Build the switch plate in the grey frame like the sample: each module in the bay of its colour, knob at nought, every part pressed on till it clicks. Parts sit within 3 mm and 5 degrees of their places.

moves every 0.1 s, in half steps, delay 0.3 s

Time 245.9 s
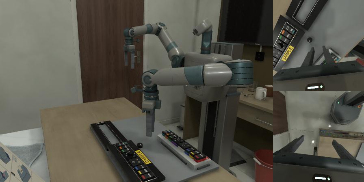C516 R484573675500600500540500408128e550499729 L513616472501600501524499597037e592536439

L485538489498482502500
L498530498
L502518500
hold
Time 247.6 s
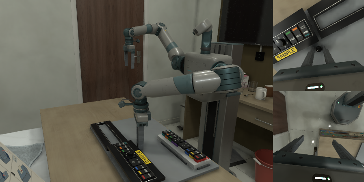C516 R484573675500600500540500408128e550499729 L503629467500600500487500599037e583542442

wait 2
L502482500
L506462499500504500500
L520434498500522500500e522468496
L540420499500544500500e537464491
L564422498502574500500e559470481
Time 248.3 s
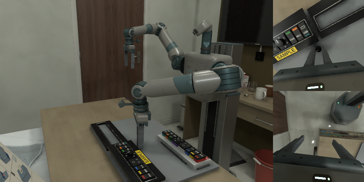C516 R484573675500600500540500408128e550499729 L503628467500600500487500599026e583542442

L584438497502596500500e576484473
L596462496500610500500e582500471
L600484497500614498500e584512471
L600496497500616498500e584518473
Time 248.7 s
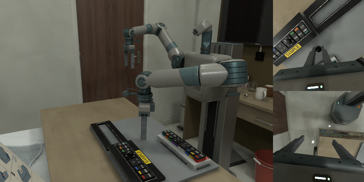C516 R484573675500600500540500408128e550499729 L509616466500600500511500599026e590536440

L600498497500616498500e582520477
L600500497500616500500e588524478
L596500498500612500500e585524483
L582504497500596500500e567520490
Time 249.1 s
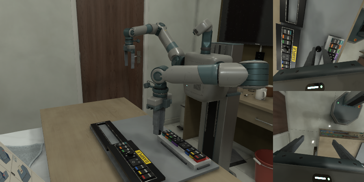C516 R484573675500600500540500408128e550499729 L526611466500600500573501569026e605537435

L562508499500574498500
L538514499500546498500
L518516500
L506514501
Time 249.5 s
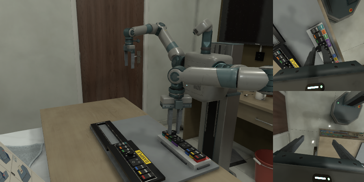C516 R484573675500600500540500408128e550499729 L543611465499600500600501507026e621541431

L502508502
hold
hold
hold
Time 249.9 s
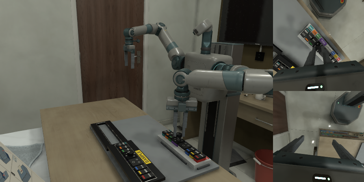C516 R484573675500600500540500408128e550499729 L547614465500600500599500487026e625543431

L502500500
L502502500
L502506500
L502508502
L502510502
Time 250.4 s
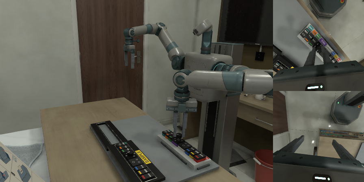C516 R484573675500600500540500408128e550499729 L547615465500600500599500487026e625543431

L502510502
L502510500
L502510500
L502510500
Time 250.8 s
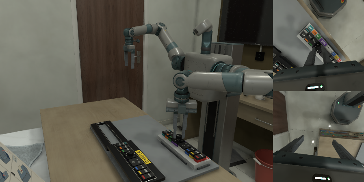C516 R484573675500600500540500408128e550499729 L547617465500600500599500487026e625544431

L502512500
L502514500
L502518500
L502522500
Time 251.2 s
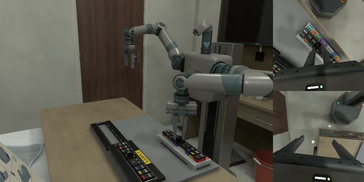C516 R484573675500600500540500408128e550499729 L547618465500600500599500487026e625545431

L502526500
L502528500
hold
hold
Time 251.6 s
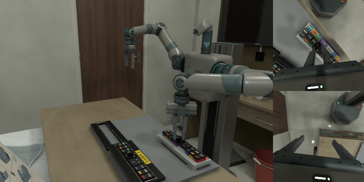C516 R484573675500600500540500408128e550499729 L547618465500600500599500487026e625545431

hold
hold
L504512500
L504502500
L504498500
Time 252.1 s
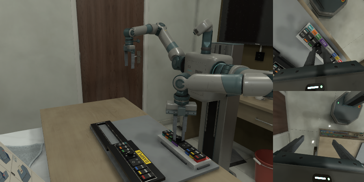C516 R484573675500600500540500408128e549499729 L547619465500600499599500487026e624545431

L502498500500500500512
hold
hold
hold
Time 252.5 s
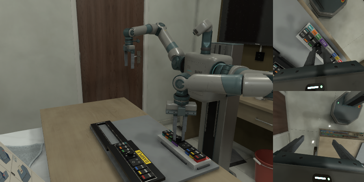C516 R484573675500600500540500408128e550499729 L547619465500600500599500487026e625545431

L502496502
L502488502
L500476502
L484468505500496500500
L465466513500492500500e459470508
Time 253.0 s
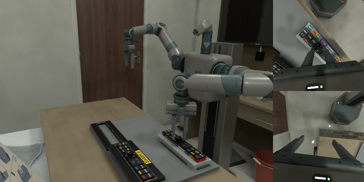C516 R484573675500600500540500408128e550499729 L547619465500600500599500487038e625545431

L428476526500486500500
L395488537500480500540
L372496547500474500540
L362498552500472500540
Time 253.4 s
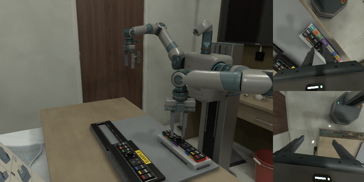C516 R484573675500600500540500408128e550499729 L545614466500600500599500489038e622543431

L358498552500472502540
L358500552500472502538e361486560
L358498550500472502500
L358500550500470502500
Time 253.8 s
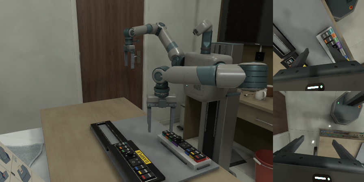C516 R484573675500600500540500408128e550499729 L523612473501600500600499504090e599538436

L358498550500470502500
L358502550498472502500
L362516550498472502500
L369532545498474504500
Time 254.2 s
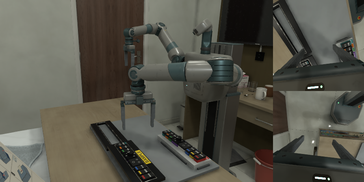C516 R484573675500600500540500408128e550499729 L498613483501600500598499521128e574536448

L397550535500480504500
L430556522500486504500
L465544509
L488528501498496502500
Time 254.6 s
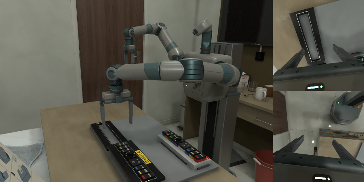C516 R484573675500600500540500408128e550499729 L472615492502600500592498538128e552539465

hold
hold
L502498498500500502500
L502498498
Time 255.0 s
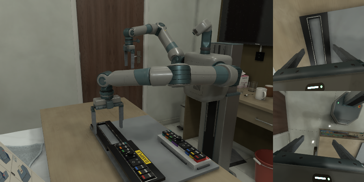C516 R484573675500600500540500408128e550499729 L463623495501600500590499544128e545546473

hold
hold
L502512500
L502526500
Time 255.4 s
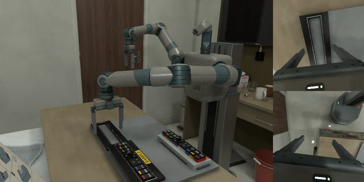C516 R484573675500600500540500408128e550499729 L463624495500600500590500544128e545546473

L502530500e493514507
L504524498
hold
L504506500
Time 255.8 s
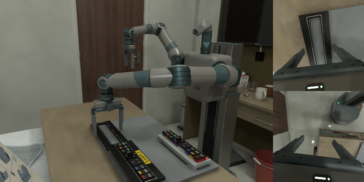C516 R484573675500600500540500408128e550499729 L463627495500600500590500544128e545547473

L502500500
L502498500500500500473
L502498500
hold
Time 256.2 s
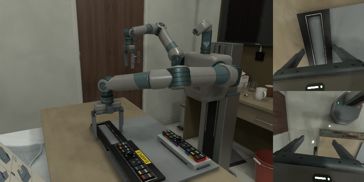C516 R484573675500600500540500408128e550499729 L463629495500600500590500544128e544548473

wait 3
L504480500
L504460498
L512434495
L525418490
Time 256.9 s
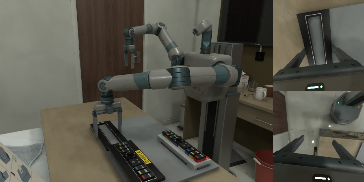C516 R484573675500600500540500408128e550499729 L463629495500600500590500544114e544548473

L560420477
L597436461
L628462447
L645482441e618476401
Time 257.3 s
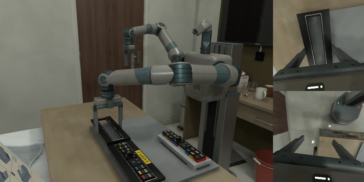C516 R484573675500600500540500408128e550499729 L464620495500600500590500544114e546543472

L653494439e626484407
L653498439
L653498439
L653500439
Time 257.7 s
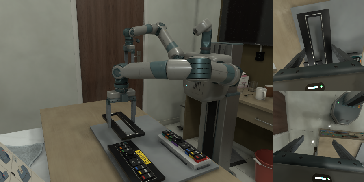C516 R484573675500600500540500408128e550499729 L484612486499600500590501544114e564536456

L655500438
L653500439e646514449
L653500439
L648500443
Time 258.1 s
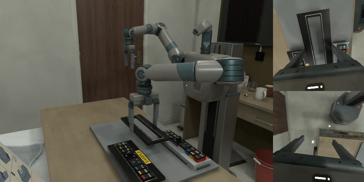C516 R484573675500600500540500408128e550499729 L511612476499600500590501544114e589535441

L626508451
L597518461
L558526477
L527528490
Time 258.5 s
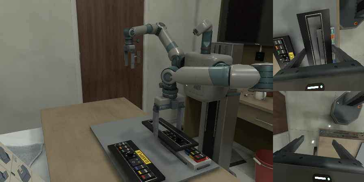C516 R484573675500600500540500408128e550499729 L537612465499600500590501544114e617539432

L510522497
L504514500
hold
hold
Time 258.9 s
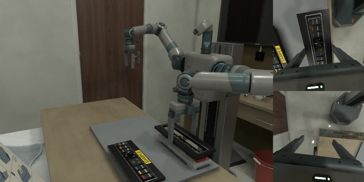C516 R484573675500600500540500408128e550499729 L550616460500600500590500544114e630544430

hold
hold
hold
hold
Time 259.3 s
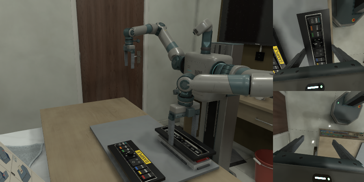C516 R484573675500600500540500408128e550499729 L550618459500600500590500544114e630545430

L500498502
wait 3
L502498502498500502500
L504498502497500508500
L504498504493500515500
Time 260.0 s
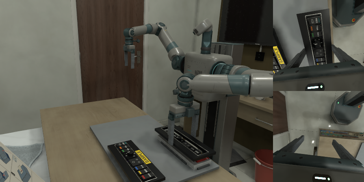C516 R484573675500600500540500408128e550499729 L550618460500600500590500544114e630545430

L504500504491500517500
L504502502491500515500
L502504500
L500504500498500504500
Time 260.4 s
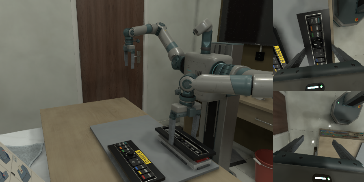C516 R484573675500600500540500408128e550499729 L550618460495600497589506544114e632546430

L498504500
L498502498
L498500498504500496500
L500502500505500492500
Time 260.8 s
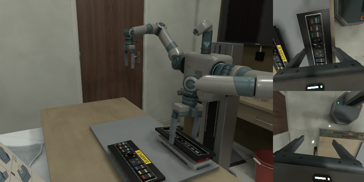C516 R484573675500600500540500408128e550499729 L550619460489599494589512544114e636547430

L500504500507500485500e468486501
L502506502507500483500
L502506502505500488500
L504508502
